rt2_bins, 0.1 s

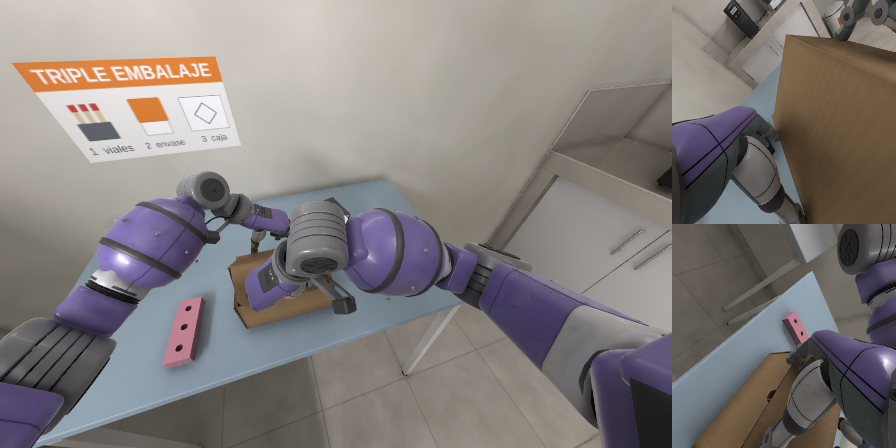R 391 2 136, 44 -20 -88, -3 97 -24, 73, tips 14 -14 122, 18 106 124, 6 43 75, -10 40 66. L 553 5 101, 14 1 -99, 0 100 1, 71, tips 13 12 123, 15 -105 124, 6 -44 74, -10 -40 66. Base. Camera 140 -24 529, 71 -22 -67, -29 -96 0

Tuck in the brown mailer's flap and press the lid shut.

0 130 129 130 140 121 134 72 128 128 128 128 128 128 128 128 128 128 128 128 128 128 128 128 128 128 62 128 128 128 128 128 128 128 128 128 128 128 128 128 128 128
